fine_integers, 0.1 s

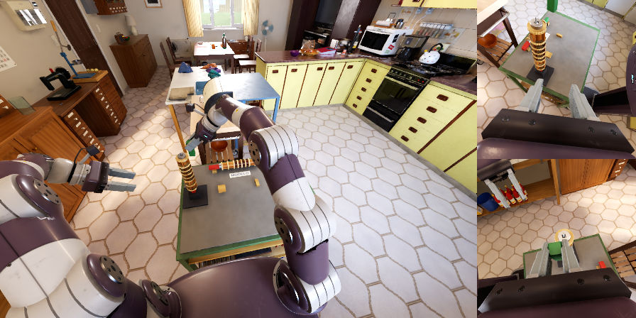R 547 84 419, 7 71 -70, 100 -9 0, 23. L 442 300 370, 19 -70 -69, -96 -27 0, 52. Base. Camera 22 -14 834, 70 -14 -71, -19 -98 0
54691,8361,41906,-18505,-16821,-7709,2314,44151,29962,36981,20069,-15239,8500,5180,0,0,0

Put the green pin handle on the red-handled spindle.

56141,12772,43181,-17949,-17189,-7555,1620,44184,29990,36968,20062,-15243,8490,5180,5,-6,-1
